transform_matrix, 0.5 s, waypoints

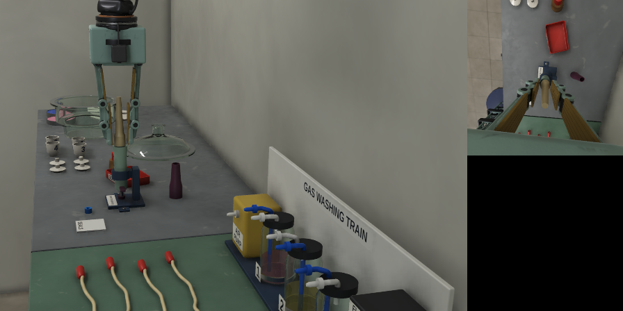R 559 -466 170, 0 0 -100, -5 -100 0, 33. Camera -846 -320 526, 92 -27 -28, -28 -96 2
matrix: 0.999 -0.046 -0.001 0.559 -0.046 -0.999 0.002 -0.466 -0.001 -0.002 -1.000 0.170; gripper: 0.033

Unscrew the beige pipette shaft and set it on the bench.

matrix: 0.999 -0.046 -0.001 0.560 -0.046 -0.999 0.002 -0.466 -0.001 -0.002 -1.000 0.170; gripper: 0.000
